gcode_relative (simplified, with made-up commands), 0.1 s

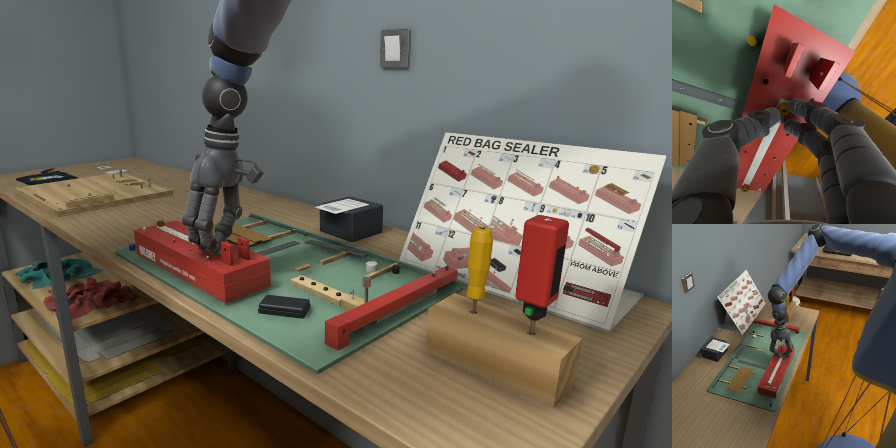R 574 -55 93, -12 8 -99, -86 -51 7, 7, tips 0 -16 177, 15 15 178, -15 10 178. Camera 260 -917 406, 54 79 -30, 82 -57 0

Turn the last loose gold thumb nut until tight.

G91 G1 X0.0 Y0.0 Z0.0 A0.0 B0.0 C0.0 S3.4
M100 (thumb) 0.0 4.9 -1.6
M100 (index) 0.0 -3.0 -0.7
M100 (middle) 0.0 -0.8 -1.0
